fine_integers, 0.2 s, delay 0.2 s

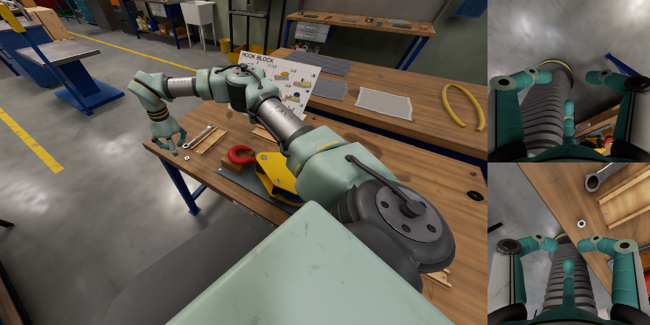R 605 -101 906, 0 0 -100, -67 -74 0, 31, tips 0 -25 132, 19 11 133, -19 11 132. L 415 410 1055, 0 -1 -100, 100 9 0, 57, tips 0 36 138, 32 -18 138, -32 -18 138. Base. Head -37 50. Camera 88 -44 1361, 51 -39 -77, -60 -80 0
60527,-10061,90585,29338,-11218,-69,3066,0,-2544,13243,1924,1127,13281,-1918,1128,13250,41507,40993,105460,21137,23200,-74,5689,0,3633,13792,3180,-1797,13810,-3180,-1789,13774,0,0,0,-6462,8709

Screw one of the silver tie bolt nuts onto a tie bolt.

60821,-11616,88531,27674,-14848,-111,2749,0,-2166,13254,1899,1098,13255,-1913,1025,13249,41495,41009,105465,21147,23213,-65,5662,0,3631,13799,3178,-1805,13818,-3241,-1779,13793,-3,4,1,-6451,8709
